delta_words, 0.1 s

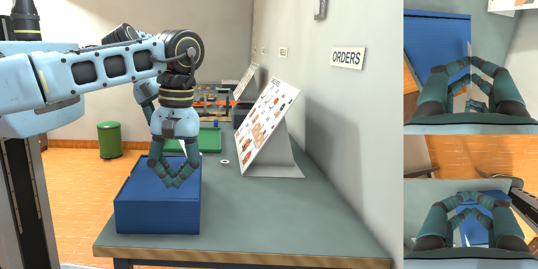R -50 227 478, -5 100 0, -100 -5 3, 0, tips 19 -7 130, 19 6 130, -19 7 131, -19 -6 130. L -69 184 675, 50 87 0, 86 -50 -2, 0, tips 19 6 130, 19 -6 129, -19 -5 130, -19 7 130. Base. Camera 379, 0 29 96, 100 -1 0

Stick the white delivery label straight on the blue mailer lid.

R right 0t500503499i500496499m500497499r500503499 L left 10 down 1 near 34 tipnear 1t500488495i500512494m500514493r500483490 B500500500
